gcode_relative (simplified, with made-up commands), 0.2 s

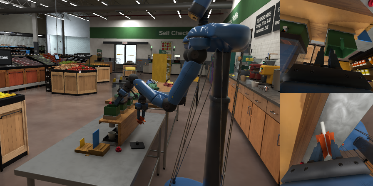R 446 -83 141, 4 3 -100, -85 -52 -5, 30. L 613 43 282, 55 -6 -83, 11 99 0, 18. Base. Camera 237 1520 634, 13 -97 -18, -99 -14 3

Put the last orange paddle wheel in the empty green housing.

T1 G91 G1 X-4.5 Y17.5 Z29.6 A2.5 B-3.7 C2.7 S0.0
T2 G91 G1 X-14.1 Y6.1 Z23.7 A-0.3 B-0.5 C0.5 S18.3
